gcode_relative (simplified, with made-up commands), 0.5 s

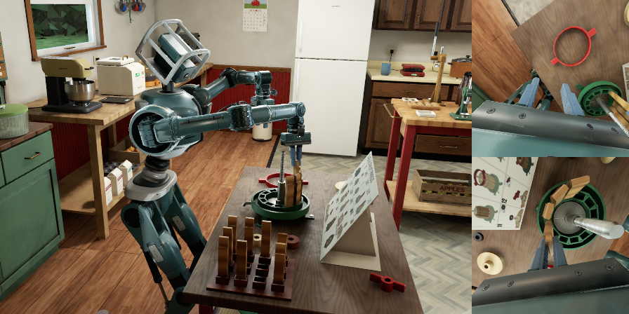R 540 20 208, 9 -14 -99, -86 -51 0, 11. L 360 289 282, 1 0 -100, 74 -68 1, 44. Base. Camera 616 -1592 799, -18 92 -34, 98 20 2

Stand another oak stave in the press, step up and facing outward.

T1 G91 G1 X10.3 Y-17.7 Z-9.2 A7.0 B3.7 C0.1 S0.0
